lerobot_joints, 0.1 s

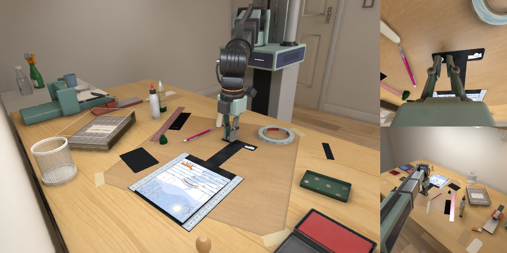R joints -34 84 123 134 -2 -85 31, 643 386 19, 0 -4 -100, -4 100 -4, 12. Torso joints 582. Camera 1151 822 382, -56 -70 -44, -76 64 -5
{"j1.pos": -33.6, "j2.pos": 84.0, "j3.pos": 122.8, "j4.pos": 134.1, "j5.pos": -1.6, "j6.pos": -85.3, "j7.pos": 31.2, "grip.pos": 13, "t1.pos": 581.5}

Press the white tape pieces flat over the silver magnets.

{"j1.pos": -35.4, "j2.pos": 84.0, "j3.pos": 130.1, "j4.pos": 141.3, "j5.pos": -6.7, "j6.pos": -88.4, "j7.pos": 33.4, "grip.pos": 21, "t1.pos": 581.5}
